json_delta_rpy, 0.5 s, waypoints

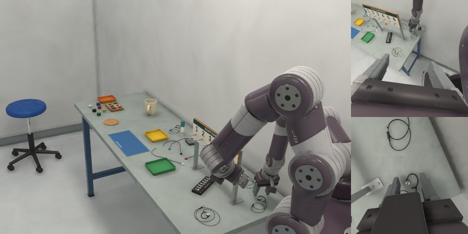R 419 -466 36, 25 -19 -95, -63 -77 -1, 50. L 322 32 416, 20 -73 -65, -97 -4 -25, 94. Base. Camera -132 877 1024, 57 -71 -41, -77 -63 3

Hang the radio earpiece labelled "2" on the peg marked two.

{"right": {"position": {"x": -2.4, "y": -0.5, "z": -21.1}, "rotation": {"roll": 0.0, "pitch": -0.2, "yaw": 0.6}}, "left": {"position": {"x": 0.1, "y": -0.1, "z": -0.1}, "rotation": {"roll": -0.1, "pitch": -0.1, "yaw": 0.0}}}
